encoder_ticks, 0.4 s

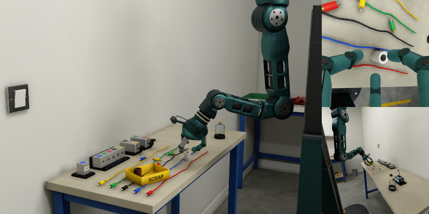R joints -37 -16 122 -8 -70 130, 365 83 76, 44 -43 -79, -33 -89 30, 44, tips 0 -30 153, 26 15 152, -26 15 153. Torso joints 824. Base. Camera -99 1541 519, 36 -91 -18, -93 -37 0
1632,1864,3437,1956,1253,3527,44,0,-30,153,26,15,152,-26,15,153,824,0,0,2048

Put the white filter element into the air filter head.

1619,1848,3433,1887,1262,3604,44,0,-30,153,26,15,152,-26,15,153,824,0,0,2048
